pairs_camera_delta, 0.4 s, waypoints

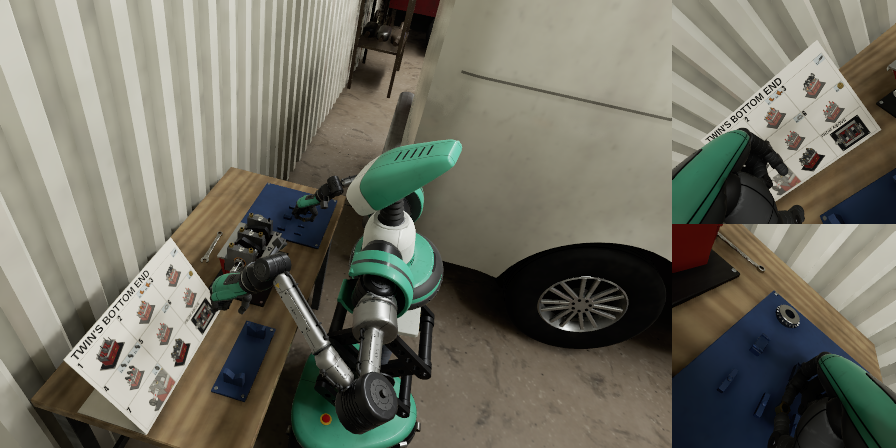R -135 -14 1709, -15 76 63, -97 -23 6, 2, tips 18 34 106, 19 58 108, 7 44 65, -10 40 59, -21 40 52. L -257 203 1009, -14 77 63, 96 26 -10, 22, tips 15 -21 124, 15 -72 125, 6 -43 74, -10 -40 66, -21 -39 60. Base. Camera 1112, 14 -76 -63

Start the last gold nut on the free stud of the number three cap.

R: position x=+1 y=-7 z=-5 grip=-2 thumb thumb_x=+0 thumb_y=+4 thumb_z=-2 index index_x=+1 index_y=-5 index_z=-2 middle middle_x=+0 middle_y=+1 middle_z=-3 ring ring_x=-1 ring_y=+2 ring_z=-2 little little_x=+0 little_y=+2 little_z=-2 | L: position x=+0 y=+0 z=+0 grip=+1 thumb thumb_x=+0 thumb_y=+0 thumb_z=+0 index index_x=+0 index_y=+0 index_z=+0 middle middle_x=+0 middle_y=+0 middle_z=-1 ring ring_x=+0 ring_y=+0 ring_z=+0 little little_x=+0 little_y=+0 little_z=+0 | base forward=+0 left=+0 turn_left=+0.0
